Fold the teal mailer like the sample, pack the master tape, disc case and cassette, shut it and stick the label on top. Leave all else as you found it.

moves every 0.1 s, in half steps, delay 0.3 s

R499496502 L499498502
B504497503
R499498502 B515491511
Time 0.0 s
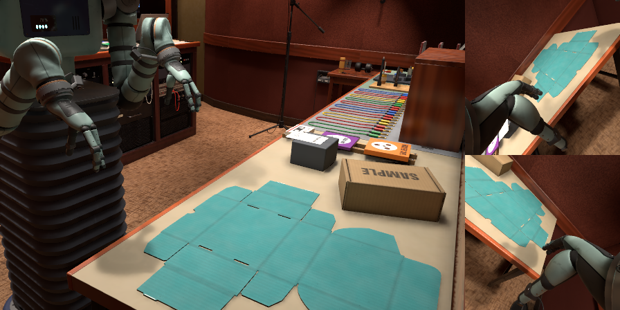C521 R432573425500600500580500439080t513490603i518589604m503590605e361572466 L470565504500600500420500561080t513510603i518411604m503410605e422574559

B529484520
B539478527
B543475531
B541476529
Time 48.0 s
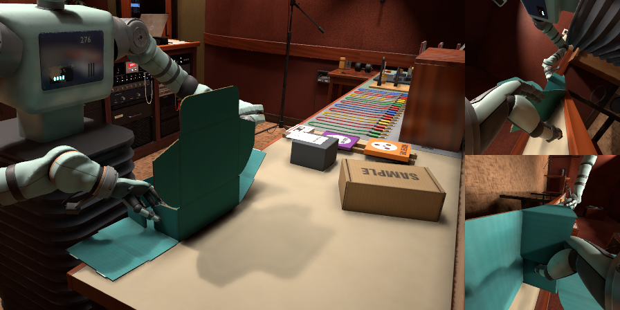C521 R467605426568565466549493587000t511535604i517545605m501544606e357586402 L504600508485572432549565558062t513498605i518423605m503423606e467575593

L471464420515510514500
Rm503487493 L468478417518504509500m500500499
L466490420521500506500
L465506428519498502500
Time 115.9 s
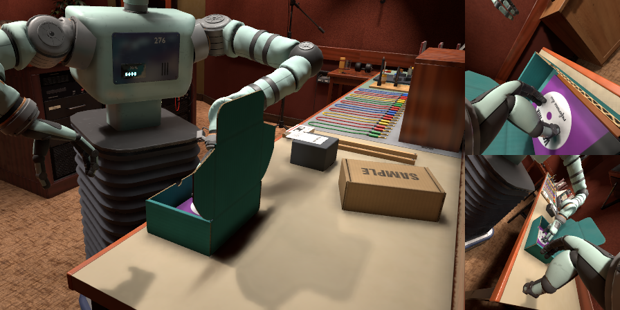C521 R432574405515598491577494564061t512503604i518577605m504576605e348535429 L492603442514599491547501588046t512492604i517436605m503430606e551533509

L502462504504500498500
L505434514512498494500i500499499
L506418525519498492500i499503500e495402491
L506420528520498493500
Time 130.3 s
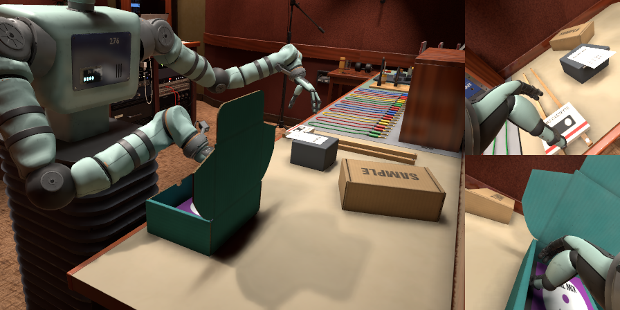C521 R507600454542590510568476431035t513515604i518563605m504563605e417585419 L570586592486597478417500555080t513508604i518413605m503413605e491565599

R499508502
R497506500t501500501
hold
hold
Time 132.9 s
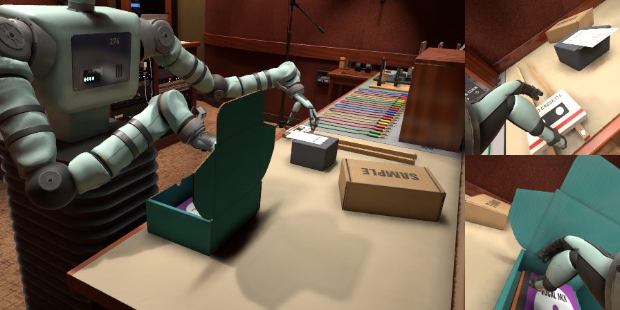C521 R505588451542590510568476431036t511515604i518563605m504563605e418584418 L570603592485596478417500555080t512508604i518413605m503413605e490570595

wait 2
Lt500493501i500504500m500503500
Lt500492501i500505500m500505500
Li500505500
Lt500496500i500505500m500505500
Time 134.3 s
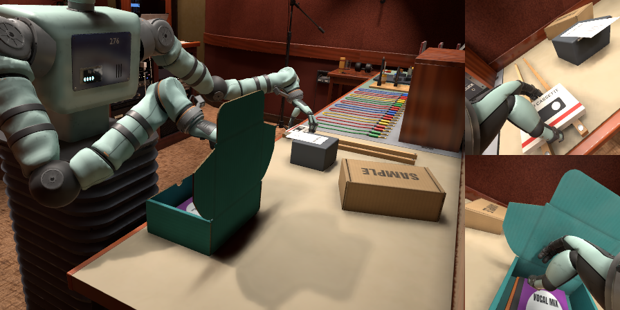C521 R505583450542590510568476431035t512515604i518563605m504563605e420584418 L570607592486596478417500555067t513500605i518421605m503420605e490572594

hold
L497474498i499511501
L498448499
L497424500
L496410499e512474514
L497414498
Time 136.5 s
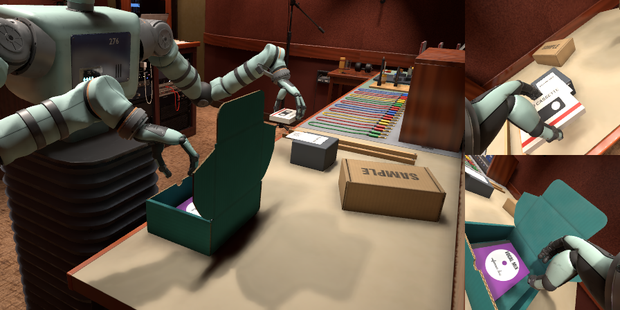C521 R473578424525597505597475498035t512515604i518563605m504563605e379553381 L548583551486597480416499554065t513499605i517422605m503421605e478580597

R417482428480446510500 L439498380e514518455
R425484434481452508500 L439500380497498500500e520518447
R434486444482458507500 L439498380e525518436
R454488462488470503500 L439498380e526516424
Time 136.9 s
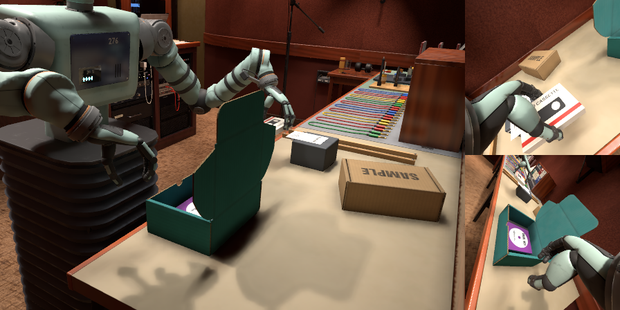C521 R454576408517598497590486541035t512515604i518563605m504563605e357522380 L534584525486597480416499554065t513499605i517422605m503421605e479584589

R471490475493482502500 L439498380500500500500e523514414
R484494488496490502500 L439500380e521514405
R492496497 L440500381e513512399
L439498382497498500500
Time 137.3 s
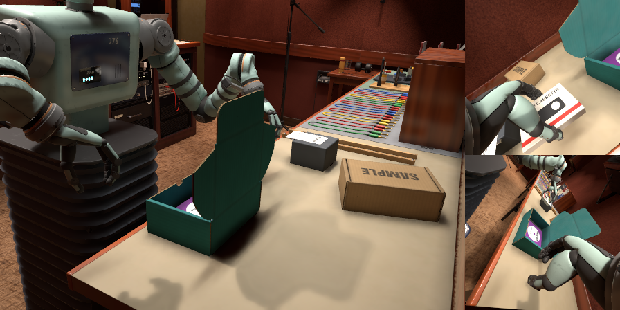C521 R444574399516598491578493562035t512515604i518563605m504563605e352506385 L521584498486597480415499552065t513499605i517422605m503421605e484588573

L439496382
L439498382
L438498384e502482403
L440498388499500502500e532458419
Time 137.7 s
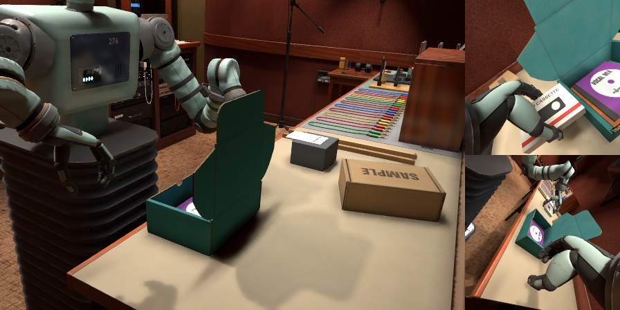C521 R443574398515598491577494564035t512515604i518563605m504563605e352505386 L509585471487597479414499551065t513499605i517422605m503421605e486589550

L447500396e549440429
L458500417e536446440
L471498442499498502500e524456456
L485498473e516472477
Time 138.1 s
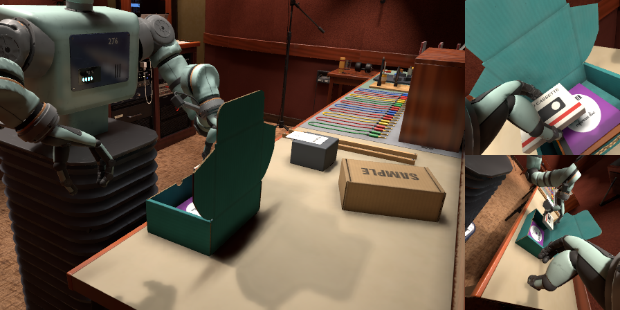C521 R443574398515598491577494563035t512515604i518563605m504563605e352505386 L496585446487597480414499551065t513499605i517422605m503421605e491582530

L496496495
hold
hold
hold
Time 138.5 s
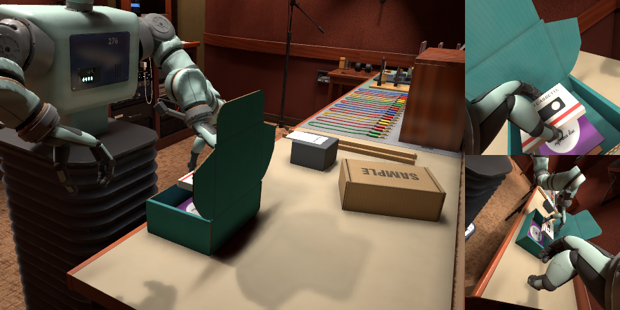C521 R443574398515598491577494563035t512515604i518563605m504563605e352505386 L492586437486597479414499550065t513499605i517422605m503421605e494575524

hold
L501498506
R498498503 L502498507
hold
R499496504
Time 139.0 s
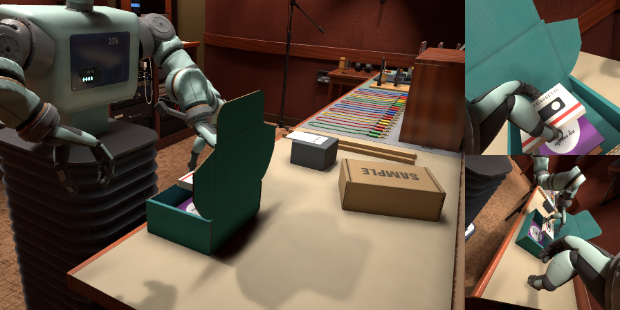C521 R443574398515598491577494564035t512515604i518563605m504563605e352505386 L492586438486597479414499550065t513499605i517422605m503421605e494576525

hold
hold
L499524502
L499552502
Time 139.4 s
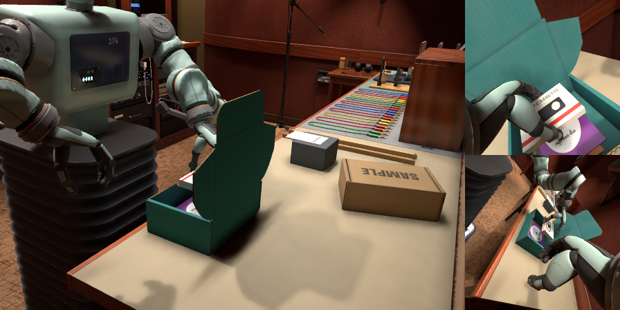C521 R443574398515598491577494563035t512515604i518563605m504563605e352505386 L492586438486597479414499550065t513499605i517422605m503421605e494576525

L499564504
L499562504500500500500
L500546503
L500524503
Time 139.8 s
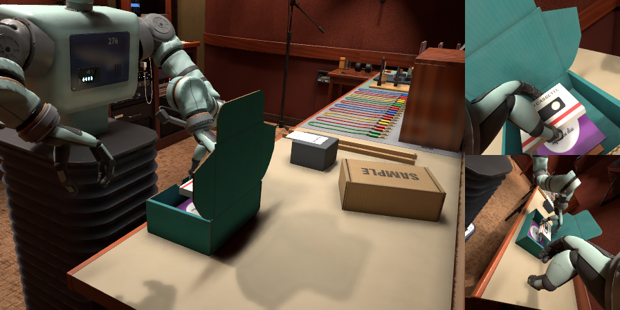C521 R443574398515598491577494563035t512515604i518563605m504563605e352505386 L492594438486597479414499550065t513499605i517422605m503421605e493578528

L500508503
hold
L498498503
hold
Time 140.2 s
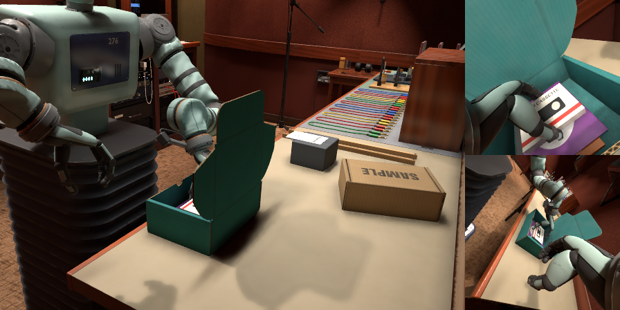C521 R443574398515598491577494564035t512515604i518563605m504563605e352505386 L492603438486597479414499550065t513499605i517422605m503421605e492580530

Lt500488500i500509500m500504500
Lt500496500i500503500m500501500
Lt500501500i500499500m500499500
Lt500501500i500498500m500499500
Lt500501500i500498500m500498500
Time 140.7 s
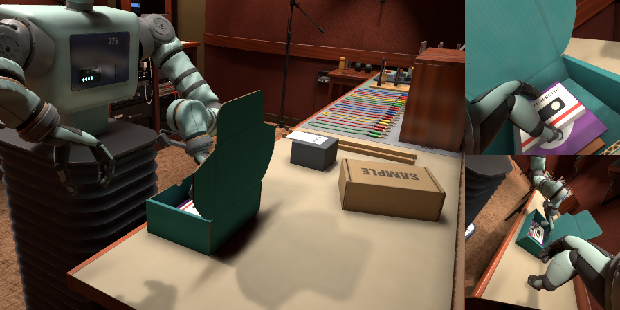C521 R443574398515598491577494563035t512515604i518563605m504563605e352505386 L492603438487597479414499550065t512500605i518422605m503421605e492580530

Lt500502500i500498500m500497500
Lt500505500i500496500m500493500
Li500495500m500493500
Lm500493500
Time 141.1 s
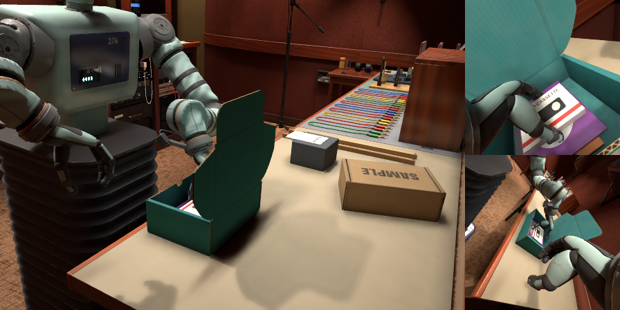C521 R443574398515598491577494564035t512515604i518563605m504563605e352505386 L492603438486597479414499550069t512502604i518419605m503420605e492580530

Lt500501500
hold
hold
Lm500500501
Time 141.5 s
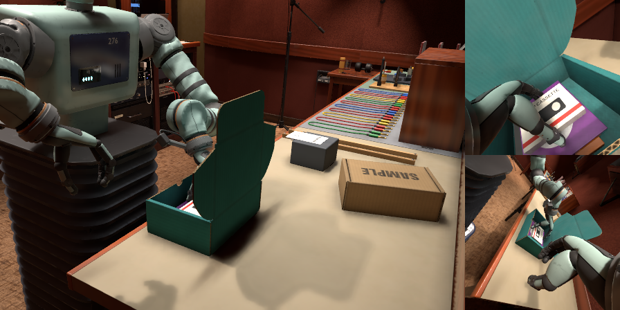C521 R443574398515598491577494563035t512515604i518563605m504563605e352505386 L492603438486597479414499550080t512507604i518414605m503412605e492580530

hold
L500496503m500501500
L500480503m500502500e508490493
L499458502
L499432502
L499416502m500501500
L499416502e516470469
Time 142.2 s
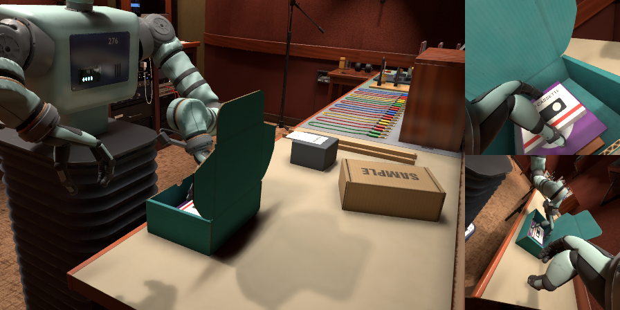C521 R443574398515598491577494563035t512515604i518563605m504563605e352505386 L492600438486597479414499550080t512507604i518414605m504413605e493579529

L499428502e531456476
L500458503e525466487
L500484503
hold
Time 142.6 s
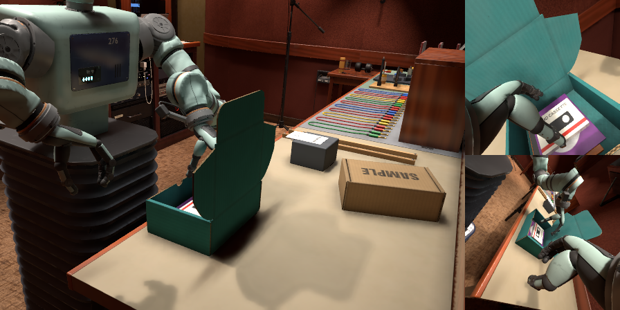C521 R443574398515598491577494564035t512515604i518563605m504563605e352505386 L492584438486597479414499550080t512507604i518414605m504414605e497572524

hold
Rt501497500i500504500m500503500 L507494523495500504500t501497500i500503500m500502500
Rt501491500i500509500m500509500 L517490546489500507500t501495500i500505500m500504500
Rt500487500i500513500m500512500 L529486570483500509500t500495500i500505500m500505500
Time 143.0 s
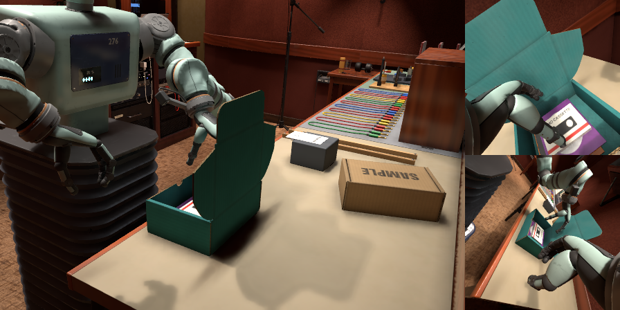C521 R443574398515598491577494564035t512515604i518563605m504563605e352505386 L492580438486597479414499550080t512507604i518414605m504414605e498571523

R501498508m500510500 L538484588477500513500m500504500
R514502524500496497500t500494500i500505500 L544482600475500513500t500496501i500503501m500501500
R533506543498490493500m500502500 L547480607473500515500t500500499i500501500m500502500
R551512565496486489500 L547480609472500516500t500501500m500501500
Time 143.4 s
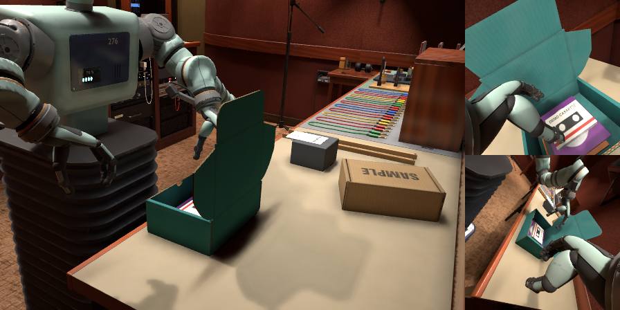C521 R443574398515598491577494564051t513508604i518571605m504571605e352505386 L496579446482594472414499550071t513502605i518419605m504417605e500574534

R568516585495482486500 L549482606472500516500
R579518597495478484500 L558486595468500518500t500501500i500499500e447512618
R581518601495478484500 L568490575465500519500e442516584
R583520599495478484500 L576500529465498519500e463522525
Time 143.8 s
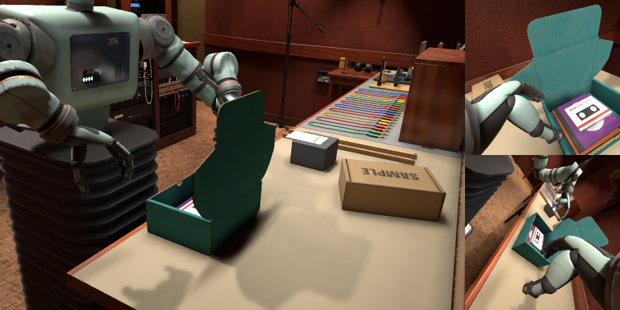C521 R452576409522597491571491570061t513502604i518576605m504576605e360527379 L507574471471582451414499551068t513501604i518421605m504420605e497578572

R582524591494480485500 L580510481468498518500e486526469
R578534563491486493500 L579516453469498517500
R574542535487494500500 L577516443471498515500
R569548518486498505500 L572516442473500515500
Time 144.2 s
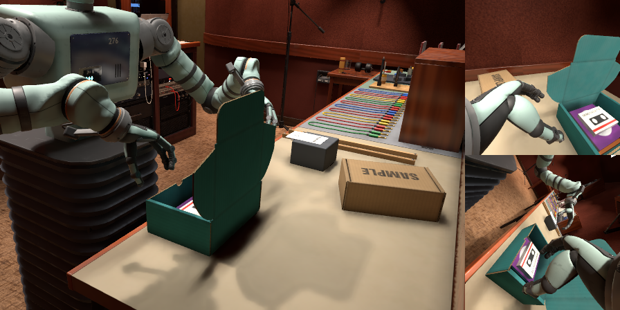C521 R471581431535593492557486581062t513502604i518576605m504576605e384550379 L522573482460563433414500551069t513501604i518420606m504420605e489582579

R561548509485500506500 L565514442477500513500
R539544505489500504500 L541508441487498507500
R516538499 L512502441495498504500e506502439
R501532498499502502500 L486498449
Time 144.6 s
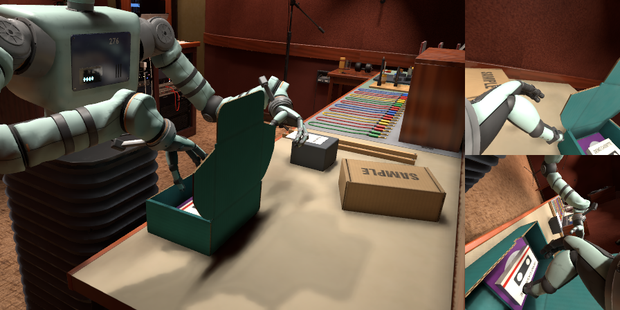C521 R488591438534593485553494585062t513502604i518576605m504576605e403558385 L539576470454542422414500551069t513501604i518420606m504420605e492584565

R497526498 L475496460
R496514499 L476494482
L480496500498500499500
L479496511496504495500
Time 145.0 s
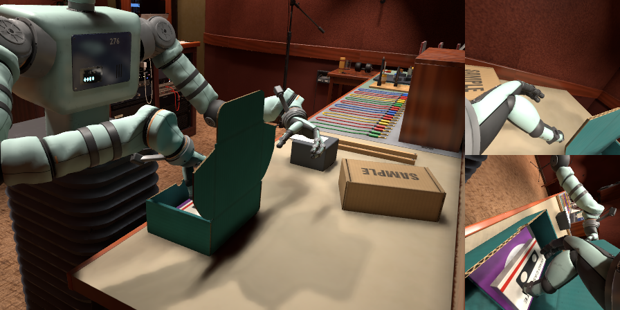C521 R492599439532593481553499585062t513502604i517577605m504576605e405561388 L541577458453538420414500551069t513501604i518420606m504420605e493584555

L471496515496508489500
Rt501500501i502499500 L463494515493510487500
Ri503499500 L460492509493514487500
Rt502500501i503499501 L458488503496516489500
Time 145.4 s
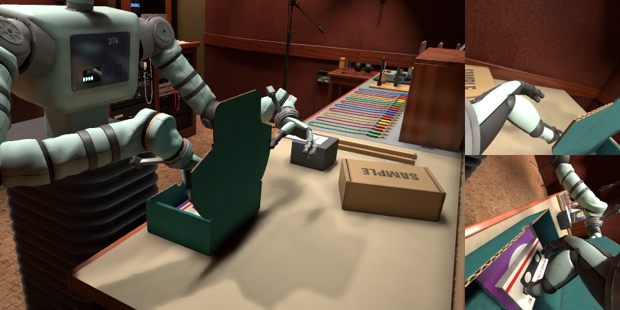C521 R492600439533593482553498585062t512502604i516577605m504576605e405562388 L537576458453537420414503552068t513501605i518420606m504420605e491586557

Ri503499501 L458486495498518493500t501504500
L460482489500516497500t502505500
Rt501499500i502499500 L462476483501514498500t503506499
Rt501504500i501496500m500498500 L466474479503514500500
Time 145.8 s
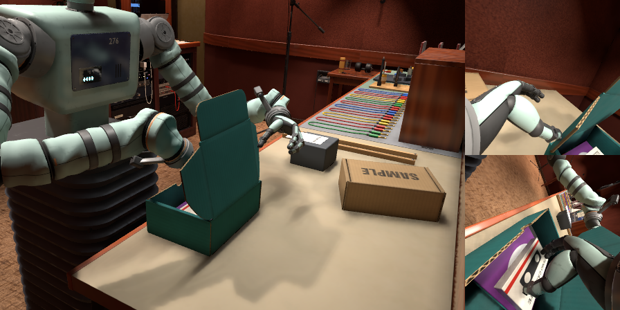C521 R492600439532593481553498584062t512502605i517576605m504576605e405562388 L529575460449539423420513559065t511498605i518420606m504420605e488588560

Rt501510500i501493500m500496500 L472476478503514502500t504505499e517490478
Rt501514500i500491500m500495500 L482484484
R498508496t501511500i501493501m500498500 Lt504502500
Rt502505500i501495501
